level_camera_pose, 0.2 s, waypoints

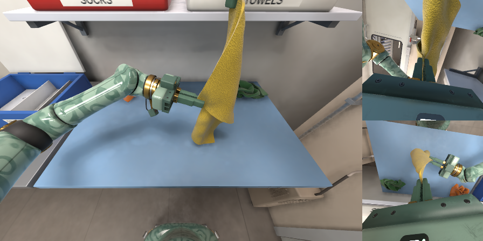R 92 23 289, 0 100 0, -94 0 -34, 3. L 53 227 259, 96 16 -24, 24 -1 97, 5. Base. Head 0 50. Camera 1230, 0 77 64, 100 0 0
R523506322500600500406500466003 L513557315596516476524499597005 B500500500 E500500

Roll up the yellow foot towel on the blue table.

R524506321498600502404499473000 L511555313596517476524499597000 E500497
